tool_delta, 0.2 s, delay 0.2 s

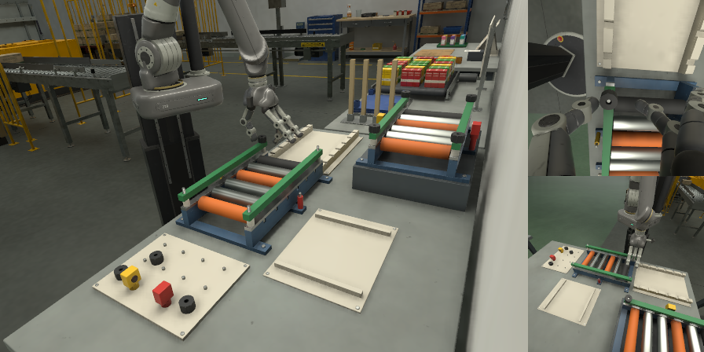R -34 415 1113, 3 100 -1, 86 -3 -51, 62, tips 0 -42 175, 30 121 160, 0 44 178, -30 125 157. Base. Camera 538, -4 45 89, 100 8 0

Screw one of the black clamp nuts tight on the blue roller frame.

R507489499497500502505t500495501i500503497m500500500r500499501 B499500502
